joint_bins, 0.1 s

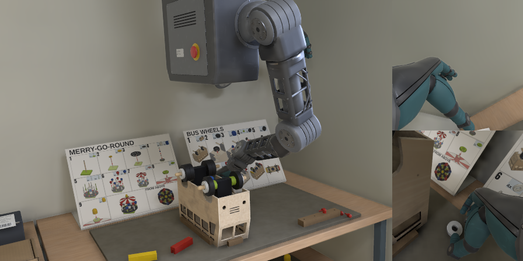R joints 21 -3 -93 69 58 -47 -38, 93 203 36, -24 -9 -97, -34 94 0, 30, tips 16 16 107, 16 78 108, 7 44 74, -10 40 66. L joints 49 34 -27 125 40 -115 44, 495 190 552, 0 0 -100, -100 0 0, 96, tips 15 12 123, 21 -106 124, 4 -106 125, -13 -107 122. Torso joints 581. Base. Camera -603 -1075 589, 43 88 -19, 89 -45 -6

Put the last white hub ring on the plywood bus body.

127 126 128 122 130 130 123 79 128 128 128 128 128 128 128 128 128 128 128 128 128 128 128 128 128 128 128 255 128 128 128 128 128 128 128 128 128 128 128 128 128 128 128 128
